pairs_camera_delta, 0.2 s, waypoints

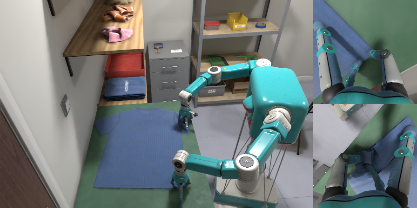R 201 122 1641, 7 79 61, -100 8 1, 13, tips 0 -15 120, 94 0 111, 0 12 119, -94 0 111. L 127 434 1234, 5 80 60, 100 -2 -6, 24, tips 0 18 124, 94 0 111, 0 -19 123, -91 0 113. Base. Camera 1112, -4 -79 -61

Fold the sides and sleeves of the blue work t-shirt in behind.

R: position x=+0 y=+1 z=+0 rotation rx=+0.0 ry=+0.1 rz=-0.2 grip=-13 thumb thumb_x=+0 thumb_y=+19 thumb_z=-11 index index_x=-6 index_y=+0 index_z=+5 middle middle_x=+0 middle_y=-25 middle_z=-18 ring ring_x=+6 ring_y=+0 ring_z=+5 | L: position x=+0 y=+3 z=+2 rotation rx=+0.0 ry=+0.2 rz=-0.2 grip=-11 thumb thumb_x=+0 thumb_y=-7 thumb_z=+0 index index_x=+2 index_y=+0 index_z=-2 middle middle_x=+0 middle_y=+6 middle_z=+0 ring ring_x=-5 ring_y=+0 ring_z=-5 | base forward=+0 left=+0 turn_left=+0.0
